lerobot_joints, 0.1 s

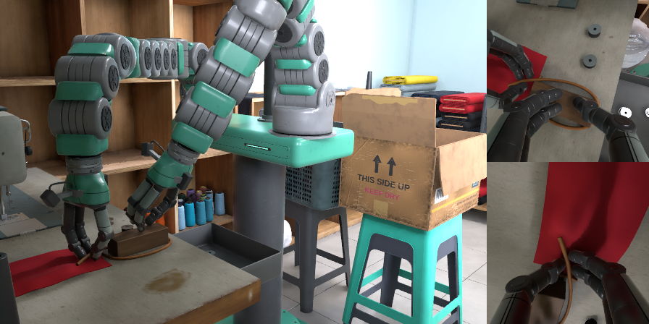R joints -19 30 -12 0 0 30 115, 685 260 718, 1 0 -100, 32 -95 0, 5, tips 0 -11 146, 12 9 147, -12 12 147. L joints 16 13 17 30 15 6 -38, 577 271 753, 29 -41 -87, -94 -28 -19, 13, tips 0 15 145, 12 -15 147, -12 -15 147. Camera 995 1001 1056, -66 -72 -22, -74 68 1
{"right_j1.pos": -19.3, "right_j2.pos": 30.2, "right_j3.pos": -12.0, "right_j4.pos": -0.4, "right_j5.pos": -0.5, "right_j6.pos": 30.4, "right_j7.pos": 114.7, "right_grip.pos": 4, "right_thumb_x.pos": 0.0, "right_thumb_y.pos": -11.4, "right_thumb_z.pos": 145.7, "right_index_x.pos": 11.5, "right_index_y.pos": 9.0, "right_index_z.pos": 146.7, "right_middle_x.pos": -11.5, "right_middle_y.pos": 12.0, "right_middle_z.pos": 147.1, "left_j1.pos": 15.5, "left_j2.pos": 13.0, "left_j3.pos": 16.7, "left_j4.pos": 29.9, "left_j5.pos": 15.0, "left_j6.pos": 6.0, "left_j7.pos": -38.1, "left_grip.pos": 11, "left_thumb_x.pos": 0.0, "left_thumb_y.pos": 15.3, "left_thumb_z.pos": 144.7, "left_index_x.pos": 11.5, "left_index_y.pos": -15.2, "left_index_z.pos": 146.8, "left_middle_x.pos": -11.5, "left_middle_y.pos": -15.2, "left_middle_z.pos": 146.6}

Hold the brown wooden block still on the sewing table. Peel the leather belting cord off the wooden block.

{"right_j1.pos": -19.3, "right_j2.pos": 30.2, "right_j3.pos": -12.0, "right_j4.pos": -0.4, "right_j5.pos": -0.5, "right_j6.pos": 30.3, "right_j7.pos": 114.8, "right_grip.pos": 0, "right_thumb_x.pos": 0.0, "right_thumb_y.pos": -5.9, "right_thumb_z.pos": 145.8, "right_index_x.pos": 11.5, "right_index_y.pos": 3.5, "right_index_z.pos": 146.7, "right_middle_x.pos": -11.5, "right_middle_y.pos": 7.4, "right_middle_z.pos": 146.8, "left_j1.pos": 15.4, "left_j2.pos": 13.1, "left_j3.pos": 17.0, "left_j4.pos": 29.9, "left_j5.pos": 14.7, "left_j6.pos": 5.8, "left_j7.pos": -38.5, "left_grip.pos": 16, "left_thumb_x.pos": 0.0, "left_thumb_y.pos": 20.8, "left_thumb_z.pos": 147.7, "left_index_x.pos": 11.5, "left_index_y.pos": -15.1, "left_index_z.pos": 146.9, "left_middle_x.pos": -11.5, "left_middle_y.pos": -16.2, "left_middle_z.pos": 146.6}
